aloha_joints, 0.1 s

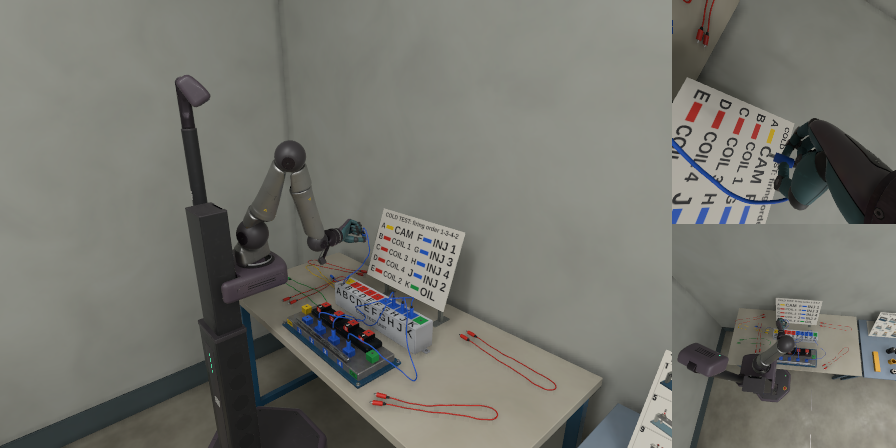R joints 69 34 34 141 -46 -66 -79, 478 -144 320, 84 -49 -23, 54 82 19, 1, tips 17 35 106, 18 57 108, 7 45 63, -10 43 56, -22 42 50. Torso joints 806. Base. Camera -535 -1305 903, 56 76 -32, 79 -61 -4
[1.205, 0.601, 0.587, 2.459, -0.805, -1.158, -1.382, 0.01, 0.017, 0.035, 0.106, 0.018, 0.057, 0.108, 0.007, 0.045, 0.063, -0.010, 0.043, 0.056, -0.022, 0.042, 0.050, 0.806, 0.000, 0.000, 0.000]

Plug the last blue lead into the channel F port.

[1.150, 0.700, 0.529, 2.461, -0.519, -1.201, -1.523, 0.00, 0.020, 0.054, 0.095, 0.023, 0.039, 0.095, 0.007, 0.045, 0.063, -0.010, 0.043, 0.055, -0.022, 0.042, 0.050, 0.806, 0.000, 0.000, 0.000]
